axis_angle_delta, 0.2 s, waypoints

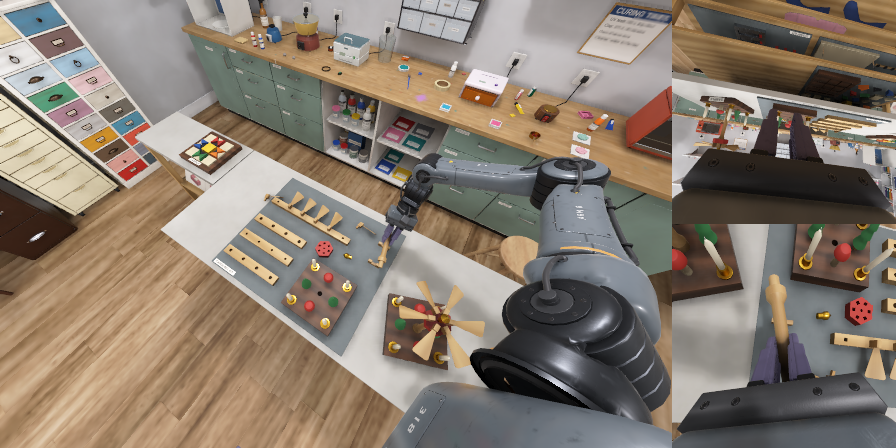R 341 -435 138, -6 53 -85, 85 47 23, 17. L 214 256 140, 19 -74 -64, 97 25 0, 20. Base. Camera 208 -47 864, 37 -35 -86, -69 -72 0

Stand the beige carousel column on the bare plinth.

right position: 0.2 0.7 2.4; rotation: -0.10 -0.73 0.68 9.2; gripper: 0.0
left position: 0.1 0.0 0.0
base: 0.0 0.0 0.0
